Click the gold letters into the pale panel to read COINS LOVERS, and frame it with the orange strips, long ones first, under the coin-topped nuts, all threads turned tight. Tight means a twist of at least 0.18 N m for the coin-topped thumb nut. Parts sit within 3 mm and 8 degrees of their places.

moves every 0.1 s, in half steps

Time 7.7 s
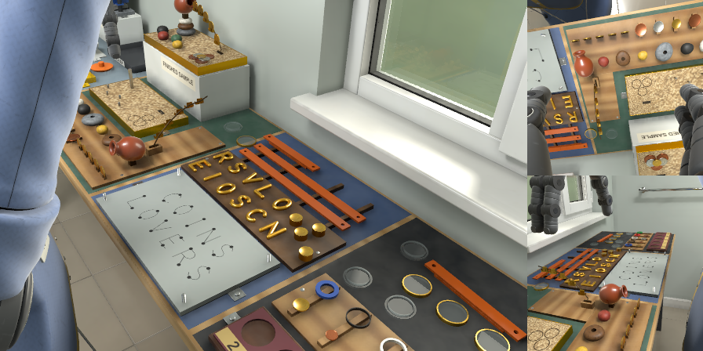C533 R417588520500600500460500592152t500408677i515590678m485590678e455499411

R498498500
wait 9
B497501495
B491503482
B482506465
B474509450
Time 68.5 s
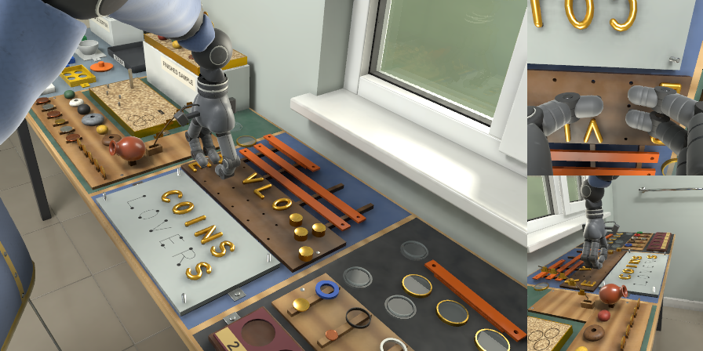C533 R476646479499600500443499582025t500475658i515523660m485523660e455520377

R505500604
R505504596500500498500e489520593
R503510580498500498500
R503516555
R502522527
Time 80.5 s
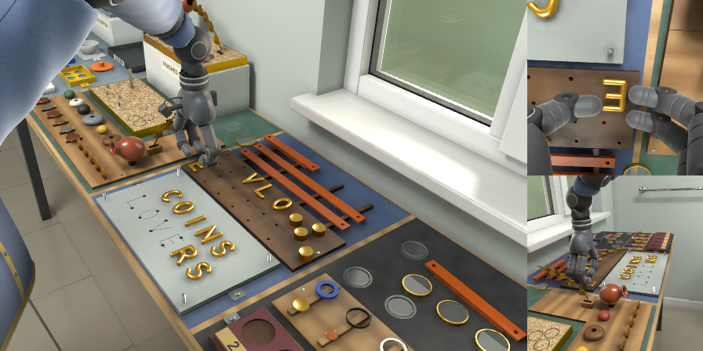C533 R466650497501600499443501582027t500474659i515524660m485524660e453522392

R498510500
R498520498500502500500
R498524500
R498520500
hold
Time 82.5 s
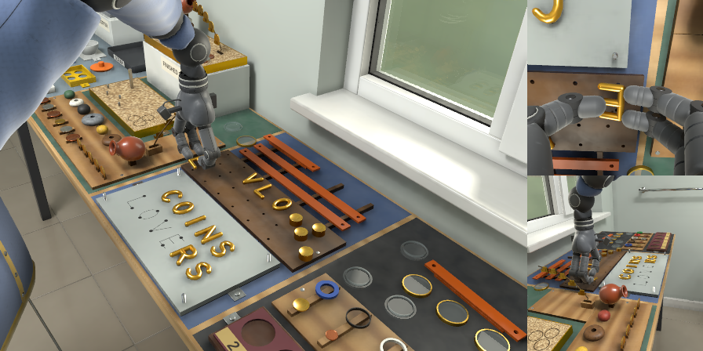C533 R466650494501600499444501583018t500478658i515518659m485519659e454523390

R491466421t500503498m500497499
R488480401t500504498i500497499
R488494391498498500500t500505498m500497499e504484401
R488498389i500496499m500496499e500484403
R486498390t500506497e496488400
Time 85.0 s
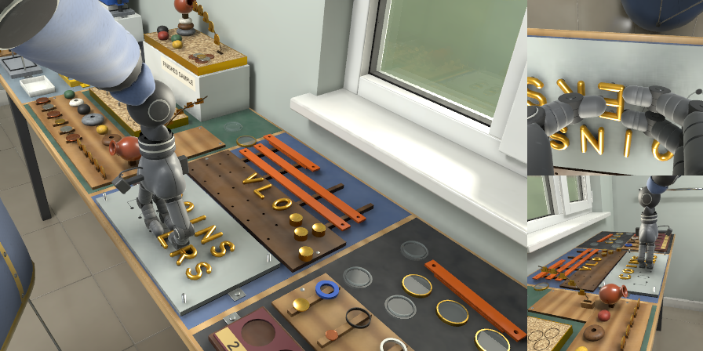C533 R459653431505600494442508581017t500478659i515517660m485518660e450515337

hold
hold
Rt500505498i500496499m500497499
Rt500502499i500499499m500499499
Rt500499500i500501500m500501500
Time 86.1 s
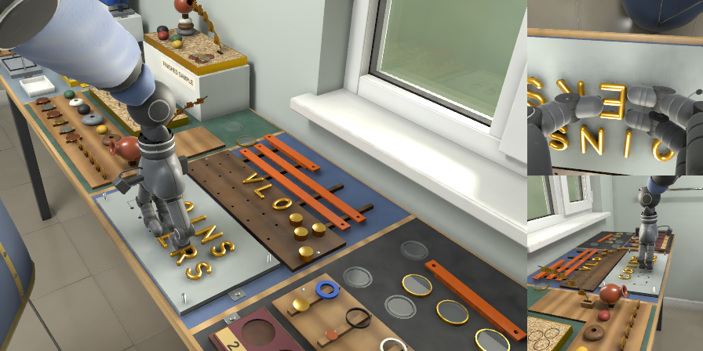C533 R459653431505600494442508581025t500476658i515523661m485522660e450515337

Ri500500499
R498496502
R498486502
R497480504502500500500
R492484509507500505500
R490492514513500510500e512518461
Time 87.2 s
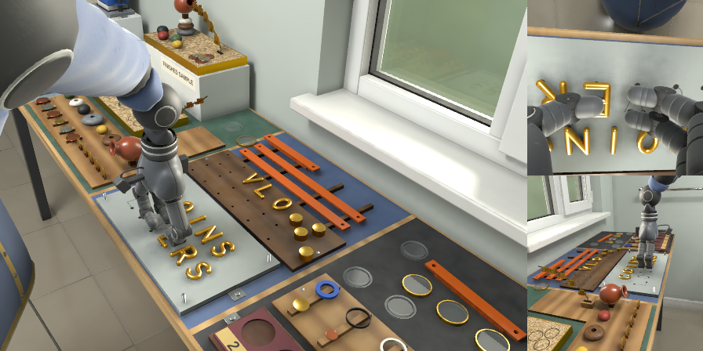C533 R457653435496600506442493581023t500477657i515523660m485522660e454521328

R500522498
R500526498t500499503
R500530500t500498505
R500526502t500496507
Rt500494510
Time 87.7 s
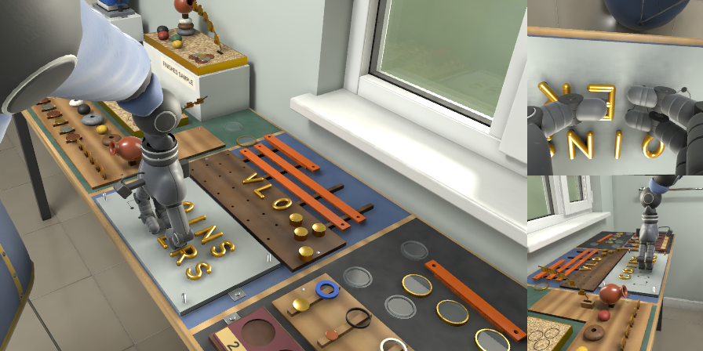C533 R457654434497600505442494581020t500480651i515523660m485522660e456521328

Rt500493511
Rt500492512
R497520504t500489513i500502501m500502500
R497508504t500487513i500502500e506508489
R501490506t500486514e496502487
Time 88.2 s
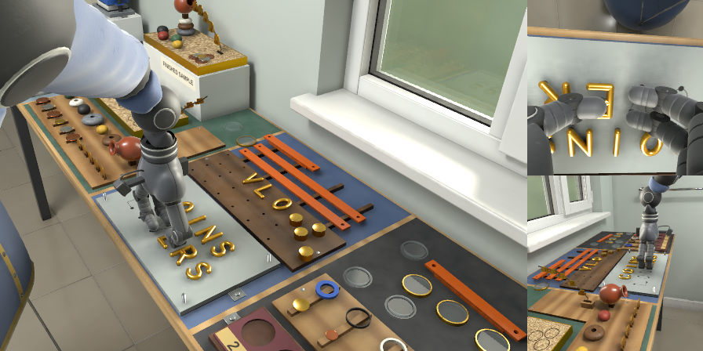C533 R457653434497600505442494581023t500478657i515524660m485524661e455521328

R515468521t500485513e492494497
R532452538502500502500t500487509
R548462563500500500500t500497500
R560482581498502498500t500506493e515496582
R566496590496502497500t500508492e516500598
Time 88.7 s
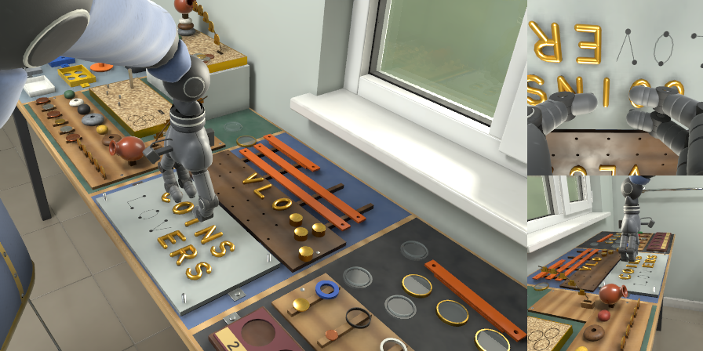C533 R469645449497600504442495582032t500470663i515524660m485524661e454518339

R566498590497500495500t500506494
R566498590497500495500
R567498588497500495500
R567500588e507512603
R565500588499500494500
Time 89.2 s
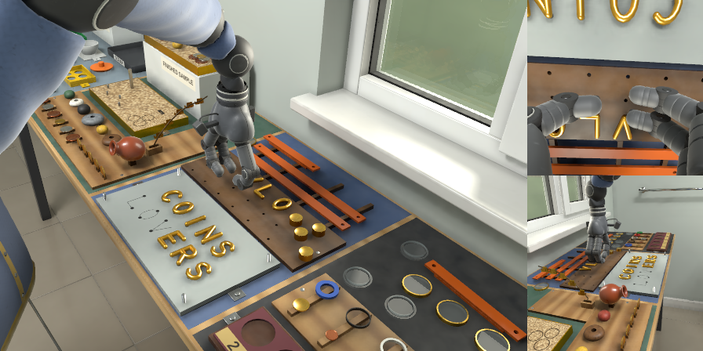C533 R488646473498600501442498582028t500474659i515524660m485524661e457521367

R558502576499500494500
R547510560499502496500
R528518537
R512524516
R501516504
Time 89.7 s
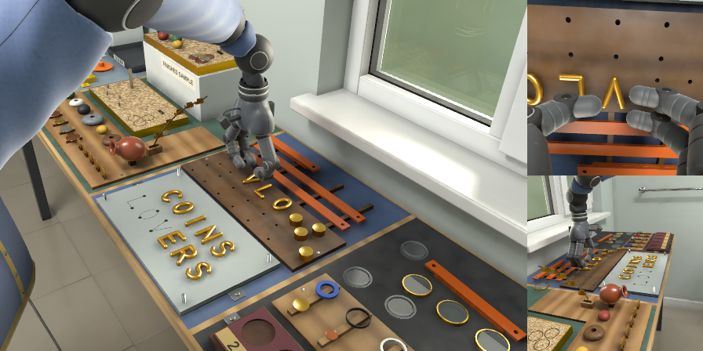C533 R497650484500600499443500582028t500474659i515524660m485524661e460526383

hold
hold
hold
R498508502498498498500
R498518502
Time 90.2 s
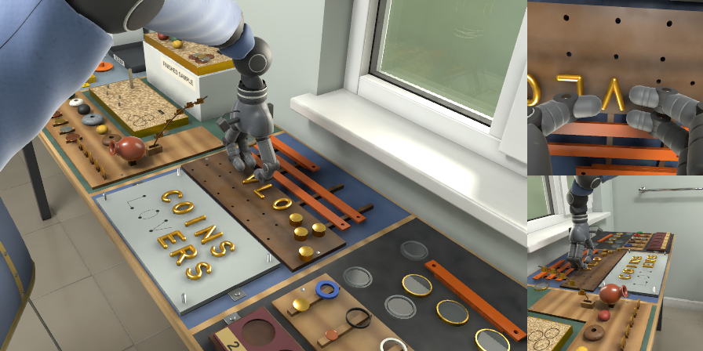C533 R496652484501600499442501582028t500474659i515524660m485524661e460526383

R498522502
R498520500e505510505
Re501504504
hold
hold
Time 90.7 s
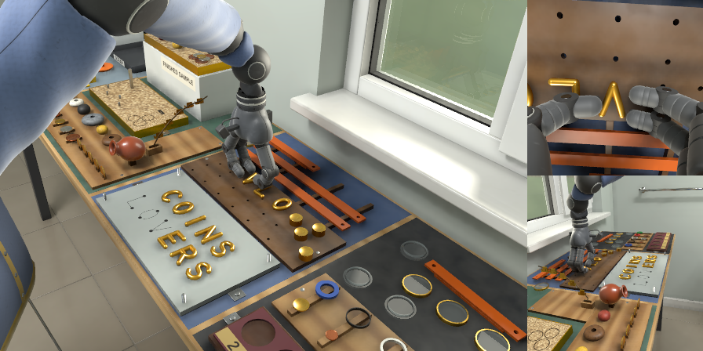C533 R496655484502600499442502582028t500474658i515524660m485524661e460527384

hold
hold
R500500502500498500500t500504500i500495500m500494499
hold
Ri500495500
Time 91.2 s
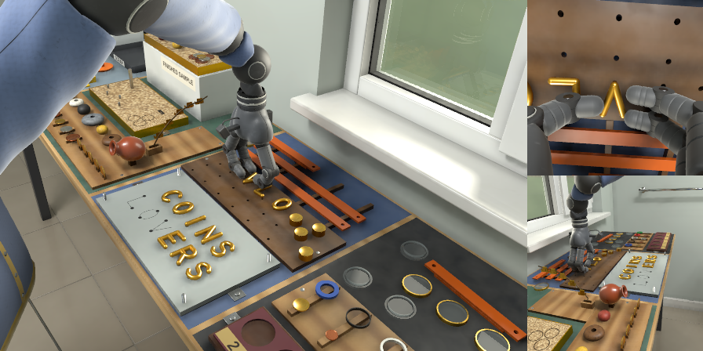C533 R497655484502600499441502581023t500476659i515520660m485522660e460527385

R498500500t500498500i500495500m500500499
Ri500495500
Ri500495500
Ri500495500
Ri500495500m500501500
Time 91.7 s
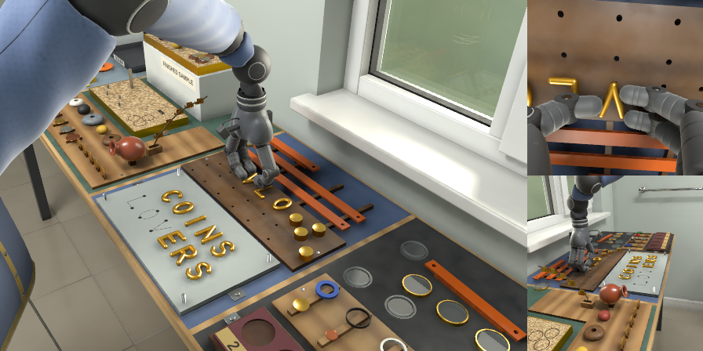C533 R496655484502600499441502581021t500474658i515513660m485522659e460527384

Ri500495500
Rt500502501i500500499
Rt500504500i500499499m500498500
Rt500506498i500498498m500497499
Rt500506497i500496498m500496499
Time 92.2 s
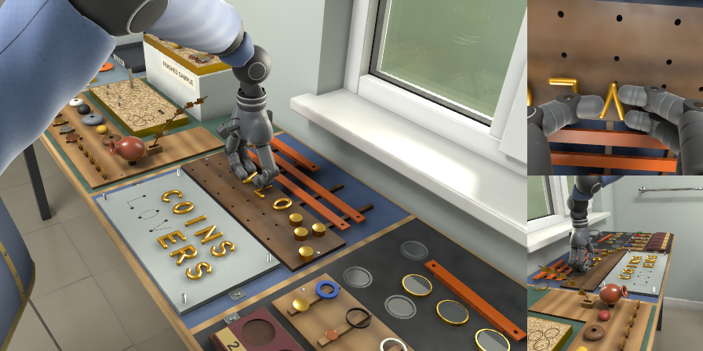C533 R496655484502600499441502581018t500476659i515512660m485522660e460527384

hold
R498492502t500506498i500495498m500495499
R498476500
R489462492
R470456473t500506497
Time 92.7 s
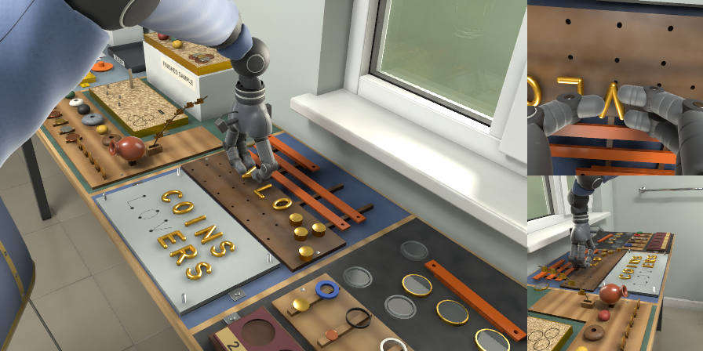C533 R495650483502600499441502581017t500477659i515512660m485521660e459525383

R449462453
R433480438e487474431
R424494431e490478427
R423498427e492482426
R423498427e492486426
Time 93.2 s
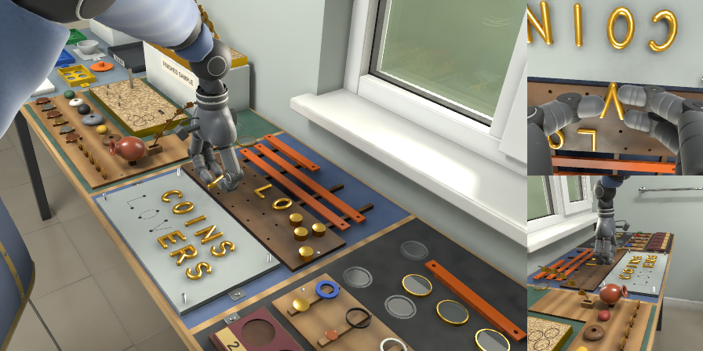C533 R477646465502600499441502581017t500477659i515512660m485521660e455518364

R423498427e490488427
R423498429e487490429
R423500429e485490431
R429504436
R442510446
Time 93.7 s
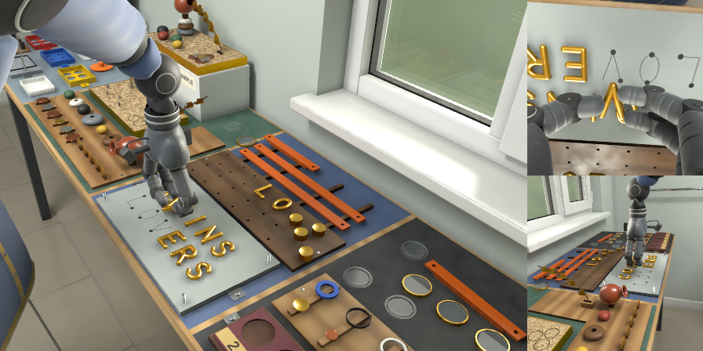C533 R457647445502600500441502581017t500477659i515512660m485521660e451514344

R458518461
R477522482
R490520496
R498510502
hold
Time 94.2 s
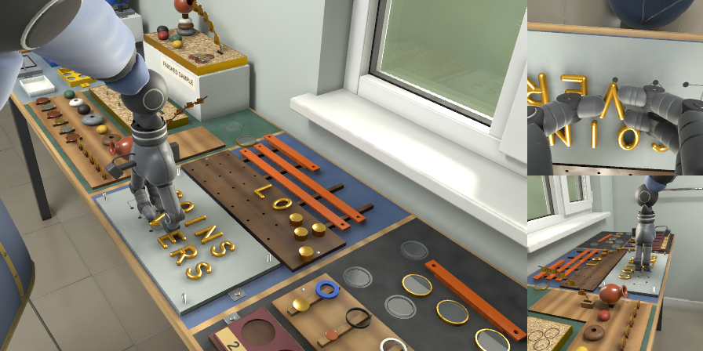C533 R453651441502600499441502581017t500477659i515512660m485521660e452516341

hold
R496504501500504500500
R494510501500506500500e503502505
R496512501e503502507
R498510502e507506505
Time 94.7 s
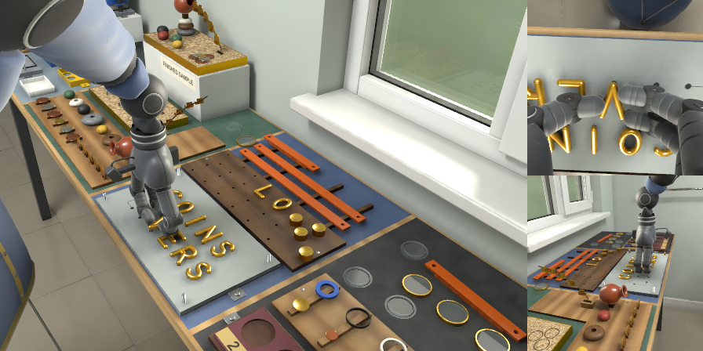C533 R453653441501600499444502583017t500477659i515512660m485521660e453516342

R498506502e508508501
hold
hold
Rt500503499i500498499m500497499
Rt500500501i500499500m500499500
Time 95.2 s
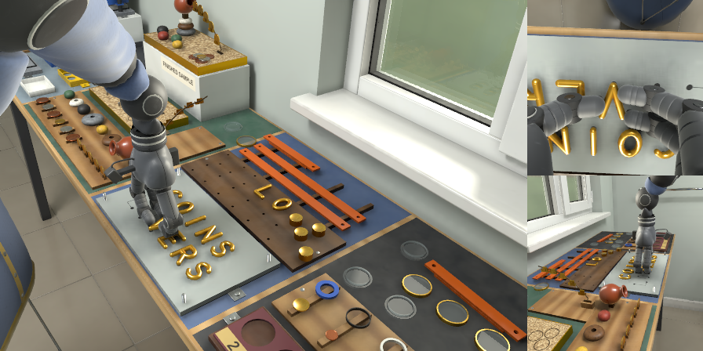C533 R453654441502600499444502583017t500477659i515512660m485522660e453517342

Rt500498500i500502500m500502500
Rt500497500i500503500m500503500
Rt500495500i500504500m500504500
Rt500494500i500510500m500505500
Rt500494501i500510500m500502500
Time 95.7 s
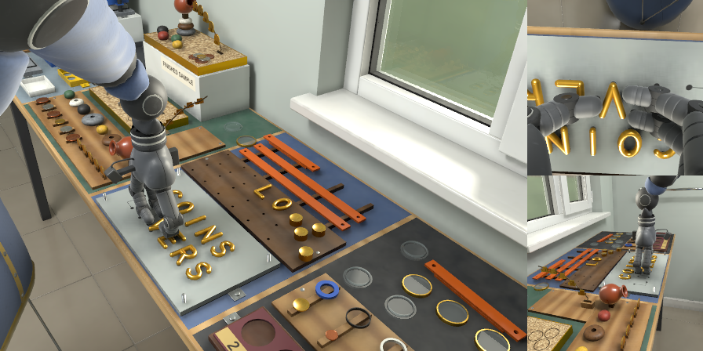C533 R453654441502600499444502583024t500474658i515517660m485526660e453517343

Rt500495501m500499500
hold
Rt500496502
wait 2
R500494500
R500486500t500496503
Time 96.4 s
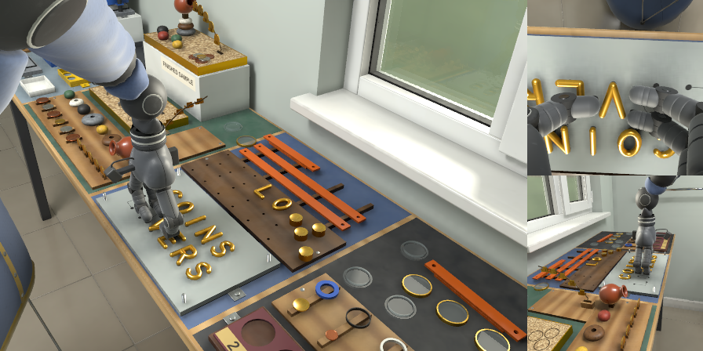C533 R453654441502600499444502583031t500471658i515524661m485525660e453517342

R495482505502500502500t500498502
R485482516505498505500t500503500
R480488523509498506500t500505499
R477498527509498508500
R482508521507498507500t500502499
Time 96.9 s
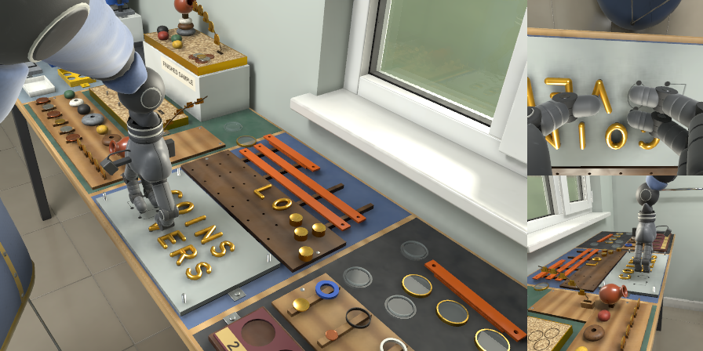C533 R449651445497600504443495582029t500473659i515524661m485525660e455518339

R490516513
R498520502502500500500e511512498
R500522498e510510500
R500526498
R500530498t500498505
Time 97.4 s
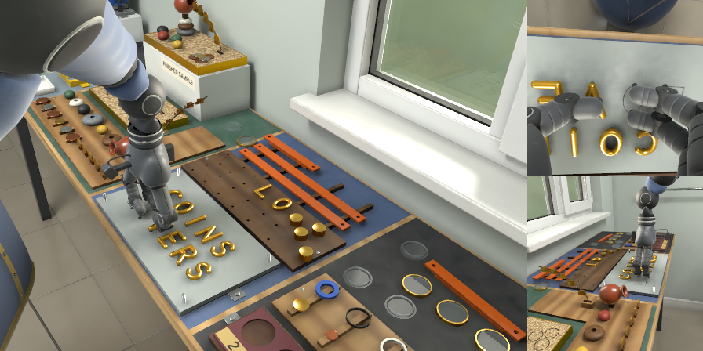C533 R449654446497600505442494582026t500476654i515525661m485525660e456520340

R498532500
Rt500495508
Rt500494510
Rt500493511
Rt500492512
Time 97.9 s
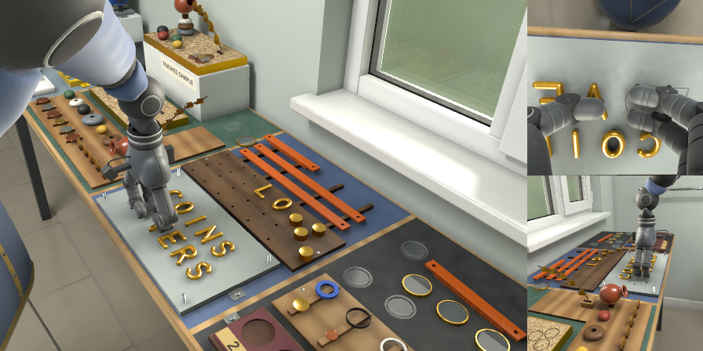C533 R449654446498600504443496582025t500478653i515525661m485525660e456520342

R498518502t500489513i500502500m500501500
R498502502t500488514
R512480504505496505500t500486513
R535458508504494503500t500486510e488492476
R564456515502494500500t500489505e487488494
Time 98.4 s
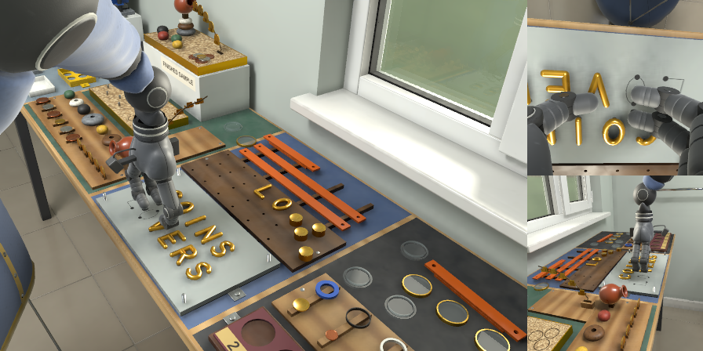C533 R453649446496600505441494580037t500466666i515526661m485526660e454519339

R588472522500490498500t500503495e499496516
R603492527498488498500t500508493e511504534
R609498526497488495500t500508493
R609498526497488493500
R609498526497488493500e511506557
